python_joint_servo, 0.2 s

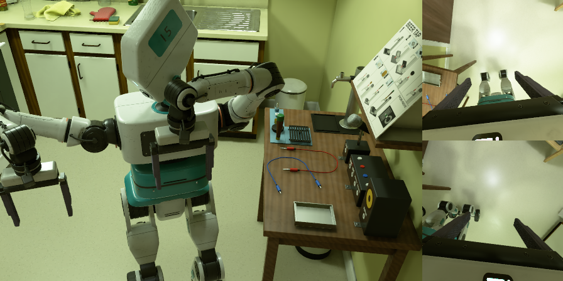R joints 17 111 7 118 120 -101 29, 298 -403 233, 0 0 -100, 0 -100 0, 128. L joints 140 6 -101 77 139 -97 69, 372 -17 337, 0 0 -100, 0 -100 0, 128. Torso joints 285. Base. Camera 1179 -184 1035, -79 24 -57, 28 96 1
right.servo_j([0.305, 1.936, 0.120, 2.061, 2.096, -1.771, 0.507])
right.gripper.move(0.128)
left.servo_j([2.437, 0.106, -1.767, 1.343, 2.426, -1.695, 1.205])
left.gripper.move(0.128)
torso.move(0.285)
base.move(0.000, 0.000, 0.000)

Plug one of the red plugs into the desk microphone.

right.servo_j([0.304, 1.936, 0.121, 2.061, 2.095, -1.768, 0.508])
base.move(0.000, 0.000, 0.119)
